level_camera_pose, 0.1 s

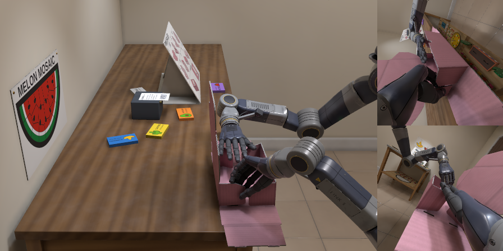R 156 679 1159, 9 85 -53, -6 -52 -85, 27, tips 57 105 72, 27 144 96, 4 150 106, -17 145 97, -41 125 81. L 138 640 949, -62 78 -3, 4 0 -100, 1, tips 17 -41 124, 21 -56 125, 4 -56 125, -13 -56 122, -29 -53 110. Base. Camera 1464, 0 42 91, 100 1 0
R539670540509585447494448415027t500500500i500500500m500500500r500500500l500500500 L534660487438578497504500400001t500500500i500500500m500500500r500500500l500500500 B500500500

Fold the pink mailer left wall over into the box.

R539673539513585449492449414030t500498504i500499501m500503496l500495504 L534660487438579497505500400006t501503499i500496500m500496499r500496500l500497500
